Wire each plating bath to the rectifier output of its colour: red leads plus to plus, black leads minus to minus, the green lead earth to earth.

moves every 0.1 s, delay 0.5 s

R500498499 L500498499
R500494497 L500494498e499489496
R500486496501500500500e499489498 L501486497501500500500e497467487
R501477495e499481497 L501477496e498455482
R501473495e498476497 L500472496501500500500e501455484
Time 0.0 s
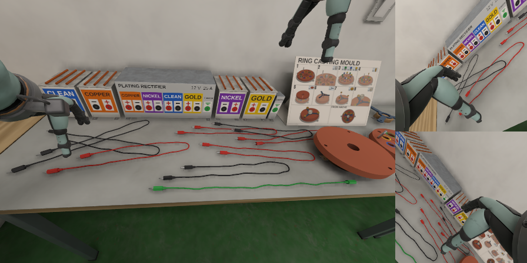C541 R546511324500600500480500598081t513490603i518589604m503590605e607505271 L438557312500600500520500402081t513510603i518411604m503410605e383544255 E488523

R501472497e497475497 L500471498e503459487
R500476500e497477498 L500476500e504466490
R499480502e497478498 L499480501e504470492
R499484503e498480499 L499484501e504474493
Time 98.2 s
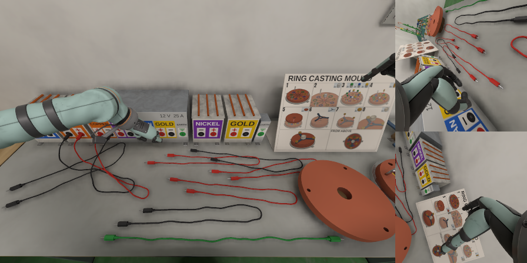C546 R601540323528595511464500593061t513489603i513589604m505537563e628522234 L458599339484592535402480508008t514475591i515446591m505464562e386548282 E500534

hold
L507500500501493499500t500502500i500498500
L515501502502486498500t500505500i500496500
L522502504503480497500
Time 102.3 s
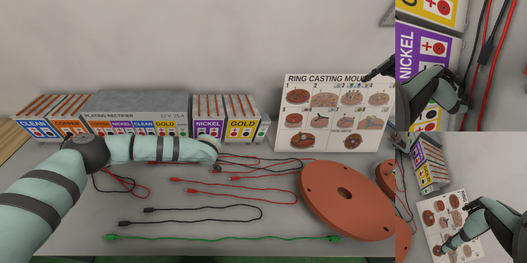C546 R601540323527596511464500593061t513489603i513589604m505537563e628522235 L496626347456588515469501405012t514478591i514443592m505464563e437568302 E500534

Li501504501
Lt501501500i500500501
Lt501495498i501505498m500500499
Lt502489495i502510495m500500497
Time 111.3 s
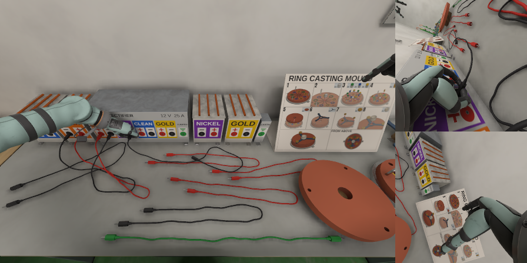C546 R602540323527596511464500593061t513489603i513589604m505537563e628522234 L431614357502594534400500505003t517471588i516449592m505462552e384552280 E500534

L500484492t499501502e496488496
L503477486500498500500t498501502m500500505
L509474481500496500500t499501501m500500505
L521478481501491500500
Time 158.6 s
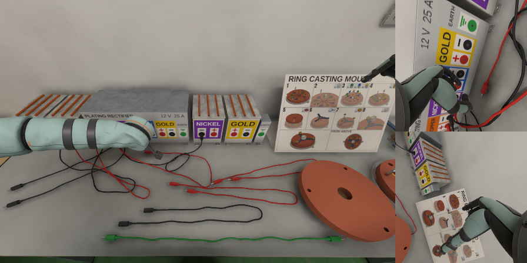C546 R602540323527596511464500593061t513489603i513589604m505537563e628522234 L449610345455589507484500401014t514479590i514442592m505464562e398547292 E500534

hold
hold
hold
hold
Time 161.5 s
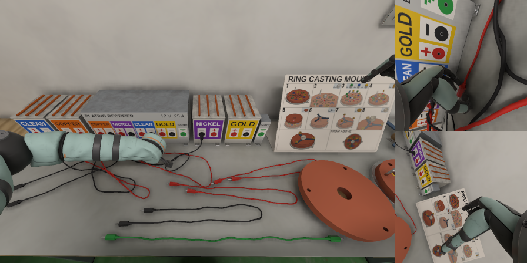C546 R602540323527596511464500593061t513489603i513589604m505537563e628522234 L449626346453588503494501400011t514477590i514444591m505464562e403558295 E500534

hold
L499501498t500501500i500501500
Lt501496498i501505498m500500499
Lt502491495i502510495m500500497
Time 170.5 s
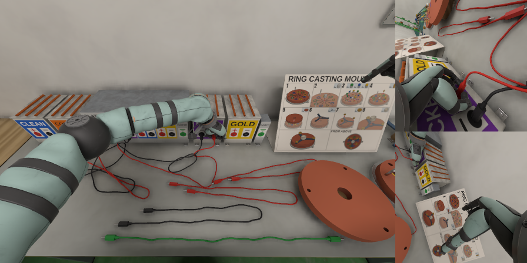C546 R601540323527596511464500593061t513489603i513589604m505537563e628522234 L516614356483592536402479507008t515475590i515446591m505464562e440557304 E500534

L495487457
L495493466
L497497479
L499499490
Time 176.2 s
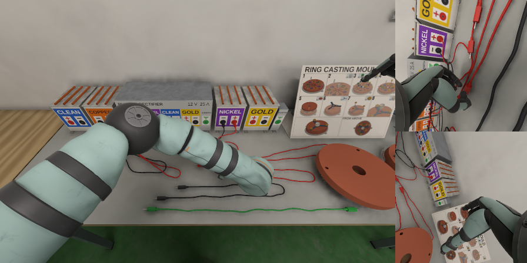C546 R601540323527596511464500593061t513489603i513589604m505537563e628522234 L518623322453588506488500401001t515471588i516451588m505463561e471545298 E500534

Li496485509
Li496484510
Li496483510
Li497490507
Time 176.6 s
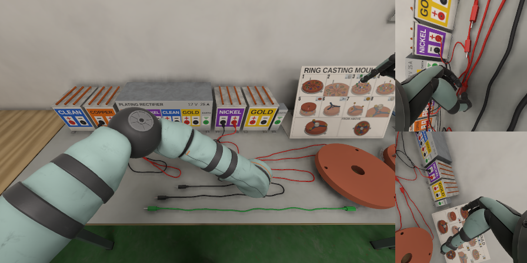C545 R601540323527596511464500593061t513489603i513589604m505537563e628522236 L519624323454588507488502401007t514477590i516451586m505463562e471547299 E500534

Li499495503
L497500500t500496500i500503501
L498497502i501507499
L499495502
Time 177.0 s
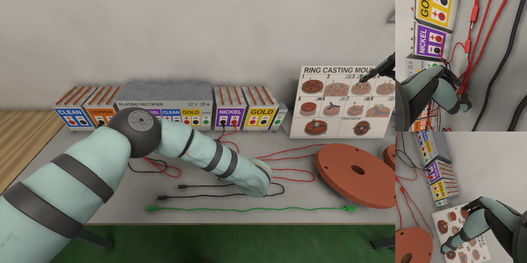C545 R601540324527596511464500593061t513489603i513589604m505537563e628522236 L519625323454589507488501401011t514477590i514443590m505463562e471548299 E500534

Li501507499
Li501507499
Li501506499
Lt500499500i501506499
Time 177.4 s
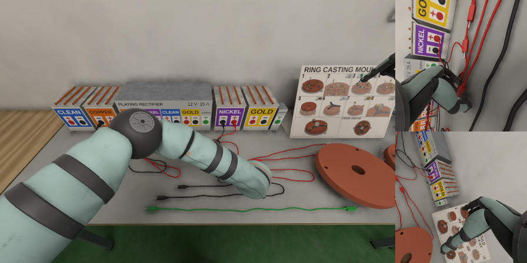C546 R601540323527596511464500593061t513489603i513589604m505537563e627522235 L518625322454588507488501401012t514477590i514440593m505463562e471548299 E500534

Lt500498500i500505500
Lt500501499i500501499
Lt501494497i501506496m500500498
Lt502488493i503511492m500500497
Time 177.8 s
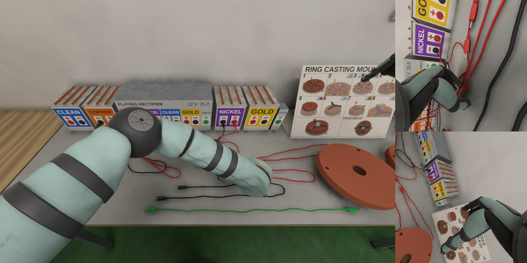C546 R601540323527596511464500593061t513489603i513589604m505537563e628522234 L518624322453588506488500401004t514473590i515449592m505463562e471547298 E500534

Lt502485492i503513491
Lm500500497
Lt502485493i503515491m500500497
Li503515490
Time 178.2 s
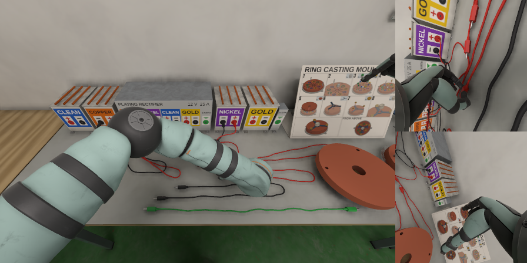C546 R601540323527596511464500593061t513489603i513589604m505537563e627522234 L518624322453588506488500401003t514473591i515452592m505463562e471547298 E500534

Lm500500497
hold
L493498499t503487494i504516488m500500498
L484495499m500500498
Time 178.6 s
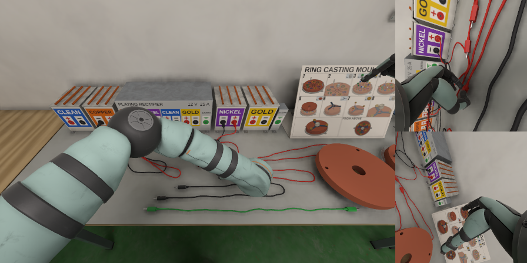C546 R601540323527596511464500593061t513489603i513589604m505537563e628522235 L518624322453588506488500401002t514472589i515452592m506463559e471547298 E500534

L474492499
L464492499t501489495i502510495m500499498
L461492498
L464494498t499501503i499498503m500500509
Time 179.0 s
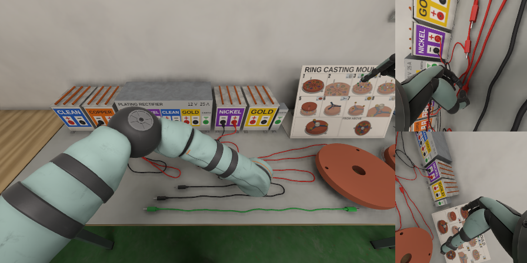C546 R601540323527596511464500593061t513489603i513589604m505537563e628522235 L519624322453588506488500401001t514471589i516452593m506463556e471547298 E500534

L479496499t500497502i500499502
Lt500496501
Lt500498499i500502499
L500499499t501493495i501508495m500500498
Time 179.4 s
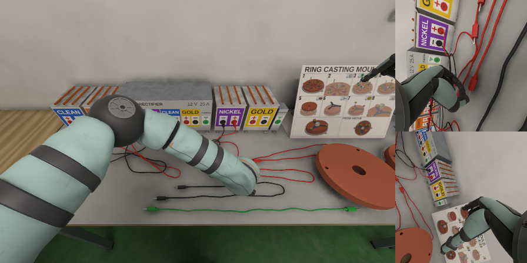C546 R601540323527596511464500593061t513489603i513589604m505537563e627522234 L508622322454588506488501401000t515467588i517459589m506463554e462542301 E500534

Lt500498498i500504498
Lm500500497
L497501501500500499500m500500497
L494506504500500497500t501498499
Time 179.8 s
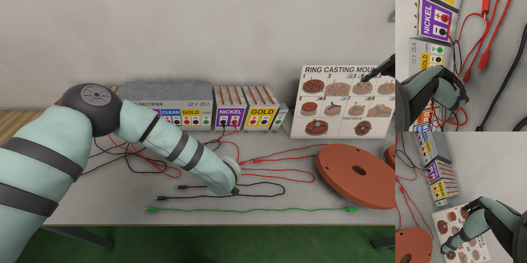C546 R601540323527596511464500593061t513489603i513589604m505537563e628522234 L499620322454588506488500401000t515466591i516457592m506463562e455538303 E500534

L494508505
L495508504500500498500i501502499
L496505502
Lt500498499
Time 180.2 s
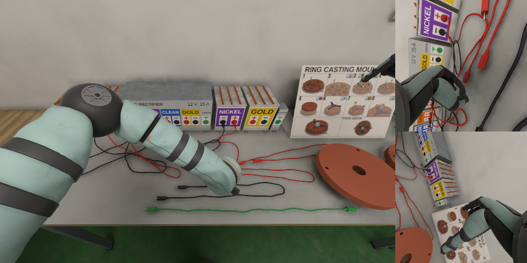C546 R601540323527596511464500593061t513489603i513589604m505537563e628522234 L498621322453588506488500401000t514467590i516458592m506463559e454539303 E500534

hold
hold
hold
hold
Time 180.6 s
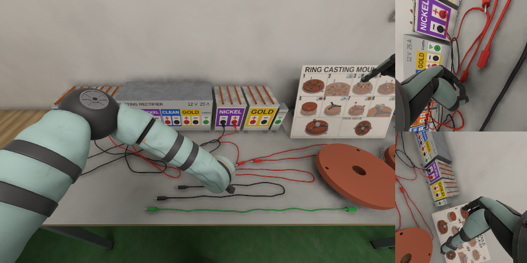C546 R601540323527596511464500593061t513489603i513589604m505537563e628522234 L497624324456590506488500401000t514467590i516458592m506463558e452542304 E500534

Li500501499
L499499500
Lt501499499
hold
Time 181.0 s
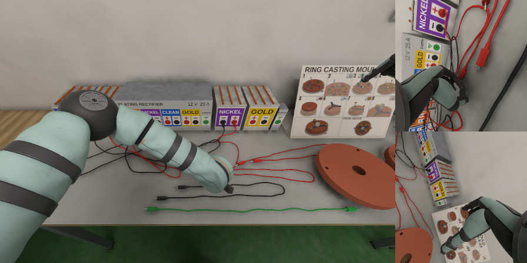C546 R601540323527596511464500593061t513489603i513589604m505537563e628522234 L496625325457590506488501401000t514467590i517458592m506463558e451542304 E500534

Li500501499
hold
Lt500503503i500497503
Lt499515510i497482511m500500502
Lt498529513i496467513m500500504
Lt498531509i496464509m500500504
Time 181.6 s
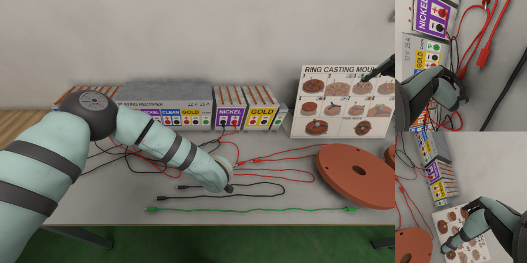C546 R601540323527596511464500593061t513489603i513589604m505537563e628522234 L496625325457590506488501401000t515467590i517458591m506463558e451542304 E500534

L498503499499500500500t499530504i497463503
Lt501524500i500470498
Lt503518498i501481496
Lt506512498i502491497
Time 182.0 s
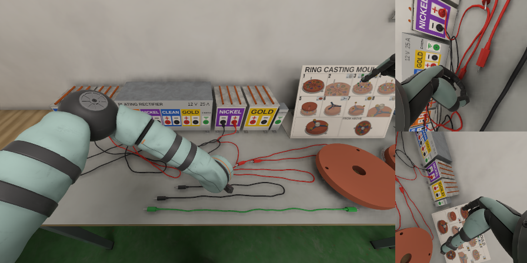C546 R601540323527596511464500593061t513489603i513589604m505537563e628522234 L496625325457590506488501401000t515471594i516454595m506463558e451542304 E500534

Lt507505499i502498499
Lt508500500i503503501
Lt508497501i502506502
Lt508494502i502509503
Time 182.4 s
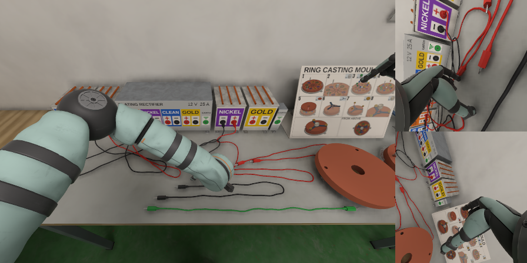C546 R601540323527596511464500593061t513489603i513589604m505537563e628522235 L497624326456590505488500401051t508502603i511414604m506463562e451542304 E500534

Lt508493502i502511503
Lt507491502i502512503
L499502499t508490502i502513503
Lt508489501i502512503
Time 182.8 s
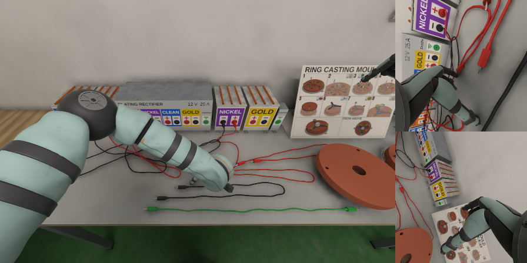C546 R601540323527596511464500593061t513489603i513589604m505537563e628522234 L496624325456590505488500401065t510513601i512406601m506463562e451542304 E500534

Lt507489501i501512503
Lt507489501i502512503
Lt507489501i502511502
Li502511502
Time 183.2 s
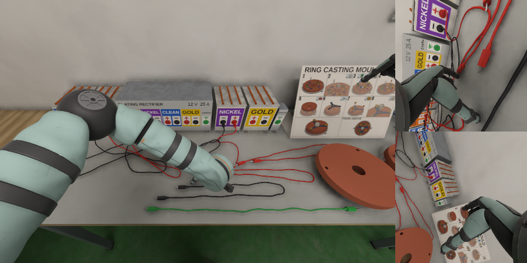C546 R601540323527596511464500593061t513489603i513589604m505537563e628522235 L497624325456590505488500401060t511510602i512411602m506463562e451542304 E500534

Lt506490500
Lt505492500i502509501
Li502509501
hold
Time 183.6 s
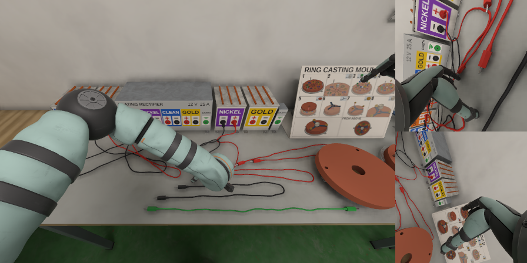C546 R601540323527596511464500593061t513489603i513589604m505537563e628522235 L497624325456590505488500401052t512505603i512417604m506463562e451542304 E500534

Lt505496500i502508501
hold
Lt504497500
Li503507500
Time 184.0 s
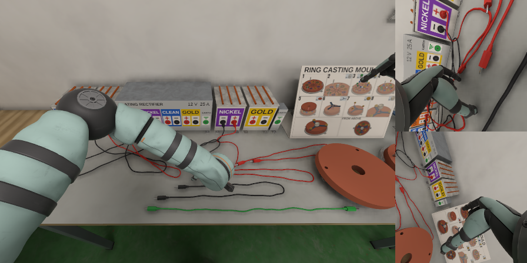C546 R601540323527596511464500593061t513489603i513589604m505537563e628522235 L497623326456590505488500401045t512499604i512420605m506463562e451541305 E500534

Lt504498500
hold
Lt503499500i502505501
L498501500
L498495502t503500500
L498488502i502503501
L499481501t499502500i500498500
L500478501t499503500i499495499
L500478501i498495499
L500485500
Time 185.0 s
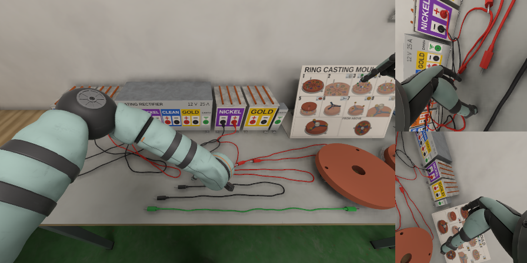C546 R601540323527596511464500593061t513489603i513589604m505537563e628522235 L497623326456590505488500401043t513499603i514423605m506463562e451541304 E500534

L499494499i499498500
hold
hold
hold
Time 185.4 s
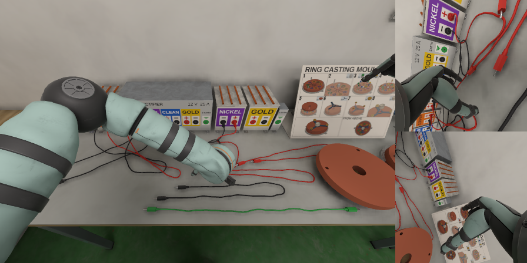C546 R601540323527596511464500593061t513489603i513589604m505537563e628522234 L497615327457590505488500401046t513501603i514422605m506463562e449536303 E500534

L504498503500506500500i500501499
L510497509500513501500t499496496i500507492
L514499513501518502500t499489489i500512487
L516501514501521502500t500488488i501510489
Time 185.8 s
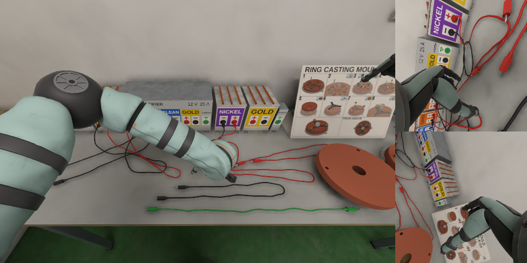C546 R601540323527596511464500593061t513489603i513589604m505537563e628522234 L497613327457590505488500401048t513502603i513419604m506463562e449534303 E500534

L513501512501518501500t501490491i501509494
L509501508501513500500t501491495i501509498
L505501504501507500500t501490498i500505499
Lt500495499i500505500
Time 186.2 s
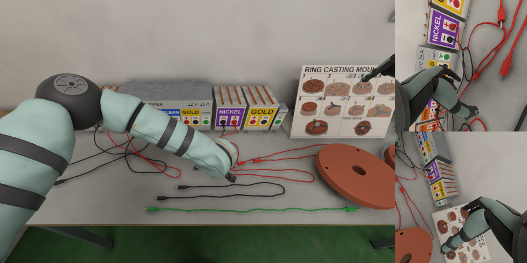C546 R601540323527596511464500593061t513489603i513589604m505537563e628522234 L500612330456589511475500403043t513500602i513425601m506463562e448535304 E500534

hold
hold
Li500501500
Lt500499500
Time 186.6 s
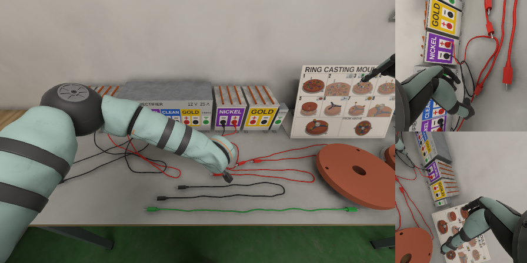C546 R601540323527596511464500593061t513489603i513589604m505537563e628522234 L506613335458588522453500412023t514486591i514438592m506463562e446539304 E500534

hold
L499500499i500503499
L498507499t500499500i500501500
L496515500500501500500t501499500
L496517500i500499500
L497514500i500499500
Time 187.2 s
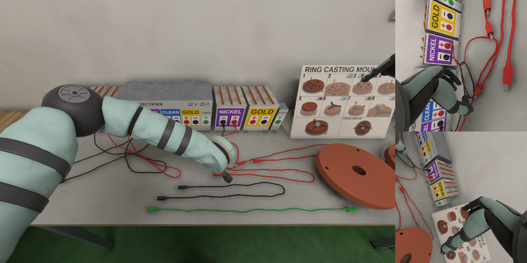C546 R601540323527596511464500593061t513489603i513589604m505537563e628522234 L506614335459588523452500412017t513482590i514441592m506463562e446540304 E500534

L498512499
L498510499
L499509499
L499509499
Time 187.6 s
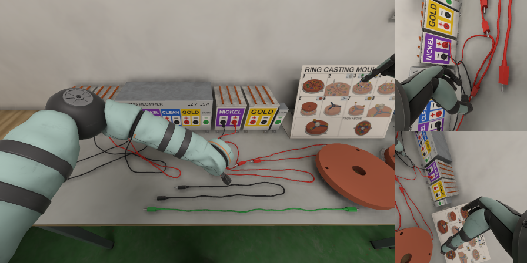C546 R601540323527596511464500593061t513489603i513589604m505537563e628522234 L505618336459588523452500412015t514481590i514442592m506463562e446542304 E500534

L499504499
hold
L499501499
Lt500500501i500499501
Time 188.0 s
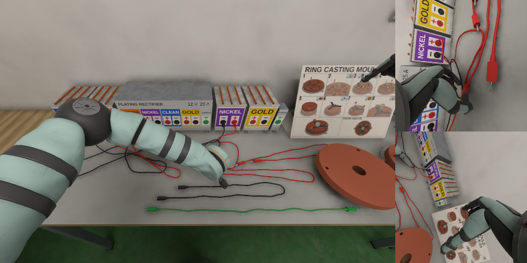C546 R601540323527596511464500593061t513489603i513589604m505537563e628522234 L505624336459588523452500412015t514480590i514442592m506463562e446548304 E500534

Lt500498501i500502501
Lt500495501i500504501
hold
Lt501496500i500503500
Li500499500
